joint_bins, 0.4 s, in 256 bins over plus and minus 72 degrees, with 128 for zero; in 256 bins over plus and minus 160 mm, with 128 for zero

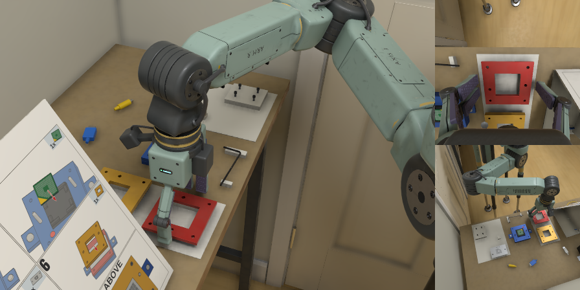R joints 73 99 -76 127 -75 95 70, 590 -51 22, 0 0 -100, 24 97 0, 105. Torso joints 547. Base. Camera 494 461 594, 6 -76 -64, -99 -10 3

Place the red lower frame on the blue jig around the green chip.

128 128 128 128 128 128 128 175 128 128 128 128
